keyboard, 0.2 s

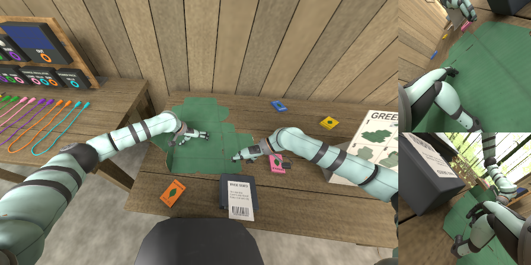R 175 525 243, -17 98 0, -98 -17 -2, 28, tips 13 11 90, 13 68 92, 5 37 62. L -26 562 366, 1 100 1, -97 1 -24, 81, tips 13 32 88, 18 -111 89, 3 -113 89. Base. Head 0 44. Camera 558, 0 79 61, 100 0 0

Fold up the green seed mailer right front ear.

R> d1 w2 L> index -1 1 0 middle 0 0 1
